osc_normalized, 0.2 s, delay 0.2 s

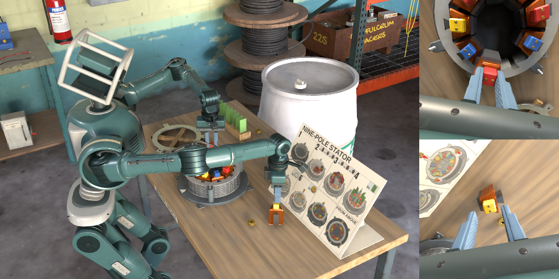R 607 -251 123, 0 -1 -100, -22 -98 1, 39. L 422 86 146, 0 0 -100, -98 18 0, 20. Base. Camera 279 -1450 1130, 7 85 -53, 99 -12 -5

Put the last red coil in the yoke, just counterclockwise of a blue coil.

[0.000, 0.000, 0.000, 0.000, 0.000, 0.000, 0.30, -0.003, 0.001, -0.031, 0.000, 0.000, 0.000, 1.00, 0.000, 0.000, 0.000]
